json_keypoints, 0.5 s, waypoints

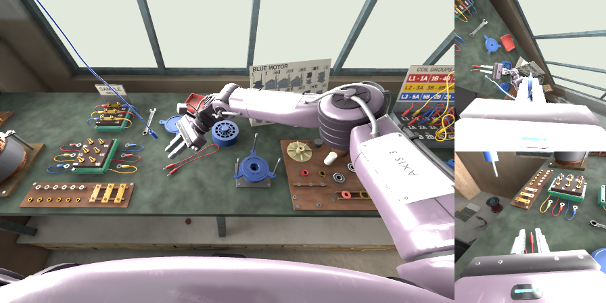R 478 203 78, -42 72 -56, 86 51 0, 20. L 477 305 558, 60 -48 -65, 43 -48 76, 8. Base. Head 2 55. Camera 128 6 589, 58 2 -82, 4 -100 0
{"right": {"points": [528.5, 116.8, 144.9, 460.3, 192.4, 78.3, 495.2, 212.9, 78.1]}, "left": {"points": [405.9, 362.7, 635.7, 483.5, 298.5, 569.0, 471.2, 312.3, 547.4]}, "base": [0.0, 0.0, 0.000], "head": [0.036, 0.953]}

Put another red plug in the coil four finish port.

{"right": {"points": [528.1, 118.7, 111.4, 460.6, 194.5, 44.3, 495.6, 214.9, 44.3]}, "left": {"points": [406.0, 362.7, 635.7, 481.8, 300.3, 565.9, 473.0, 310.1, 550.6]}, "base": [0.0, 0.1, 0.000], "head": [0.037, 0.953]}
